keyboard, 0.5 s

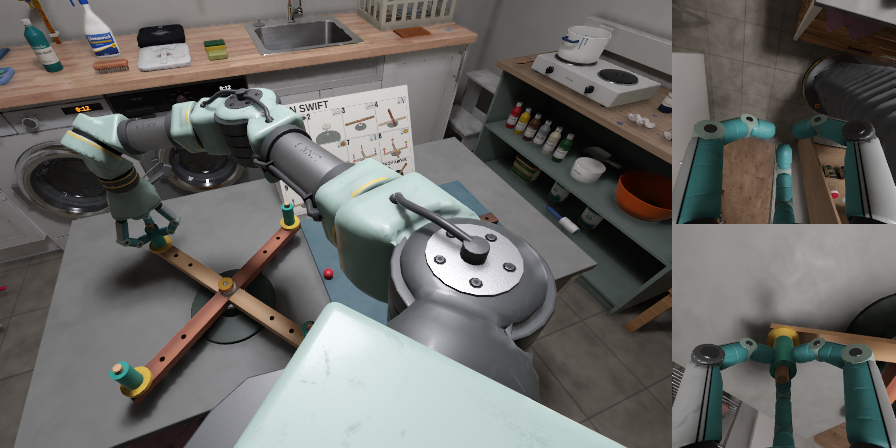R -393 533 462, -2 100 2, 57 3 -82, 21, tips 0 -20 132, 16 8 132, -16 8 131. L -465 340 -183, 0 100 0, 47 0 88, 22, tips 0 19 133, 17 -10 133, -16 -9 133. Base. Head -61 47. Camera 635, 0 73 68, 100 0 0

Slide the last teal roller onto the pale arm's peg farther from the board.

R> z10 thumb 0 -7 1 index 8 4 1 middle -7 3 2
